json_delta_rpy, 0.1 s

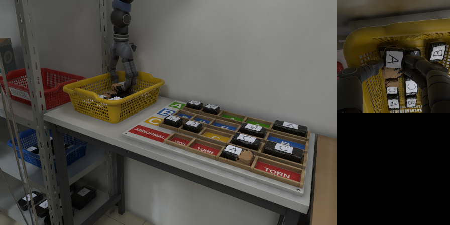R 652 17 60, 0 1 -100, -4 -100 -1, 45, tips 0 -35 177, 15 33 178, -15 33 179. Base. Camera -123 -772 398, 76 52 -39, 59 -81 5

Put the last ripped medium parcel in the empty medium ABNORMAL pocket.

{"arm": {"grip": 0.19, "index": {"index_x": 0.0, "index_y": -1.2, "index_z": -0.5}, "middle": {"middle_x": 0.0, "middle_y": -1.4, "middle_z": 0.4}}}
